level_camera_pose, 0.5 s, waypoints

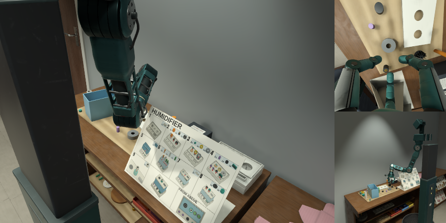R -124 620 938, 3 100 4, 100 -3 -5, 46, tips 0 -32 152, 27 16 152, -27 16 152. Base. Camera 752, 3 52 85, 100 -5 0
R469655484503600504600497495046t500500500i500500500m500500500 B500500500

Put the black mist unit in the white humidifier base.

R472656470510599503581494442046t500501500i501500500
